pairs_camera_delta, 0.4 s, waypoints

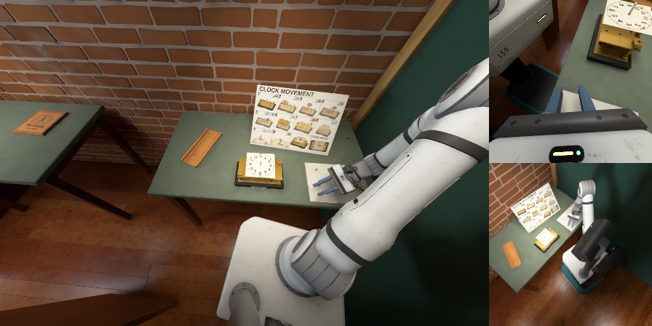R 315 111 695, -69 48 53, -27 -86 43, 30. Base. Camera 708, 0 -55 -83

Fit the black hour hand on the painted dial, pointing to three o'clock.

position x=+58 y=+11 z=-5 rotation rx=+18.3 ry=-4.3 rz=-25.3
